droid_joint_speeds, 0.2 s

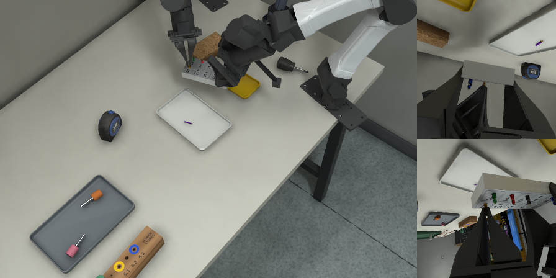R joints 46 9 99 34 81 -10, 344 22 127, 31 55 -78, -86 50 2, 4. L joints 32 -24 138 21 69 -20, 290 103 104, 38 -65 -66, 87 50 0, 60. Camera 814 806 1120, -30 -47 -83, -79 61 -5

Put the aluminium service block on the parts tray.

[-0.04, -0.17, 0.30, -0.33, -0.10, 0.03, 1.00, 0.00, 0.00, 0.00, 0.00, 0.00, 0.00, 0.34]
